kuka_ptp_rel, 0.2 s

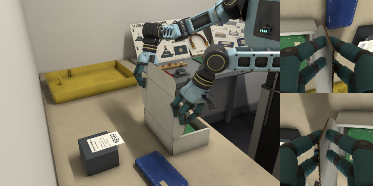R joints 41 51 -36 98 -119 81 44, 562 -278 177, 35 18 -92, -91 29 -29, 0, tips 19 -8 130, 19 6 130, -19 6 131, -19 -7 131. L joints 80 15 -86 64 -99 64 42, 619 6 177, 26 -29 -92, 95 -8 29, 0, tips 19 7 130, 19 -6 131, -19 -6 131, -19 7 131. Torso joints 806. Base. Camera 1096 487 607, -50 -74 -45, -82 57 -3

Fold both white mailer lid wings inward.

R: PTP_REL {A1 0.32, A2 -1.24, A3 -0.22, A4 1.22, A5 -2.61, A6 3.77, A7 12.10}
R: SET_index({index_x 0.0, index_y 0.4, index_z 1.0})
L: PTP_REL {A1 0.61, A2 -0.45, A3 -0.74, A4 1.62, A5 -1.95, A6 2.22, A7 13.82}
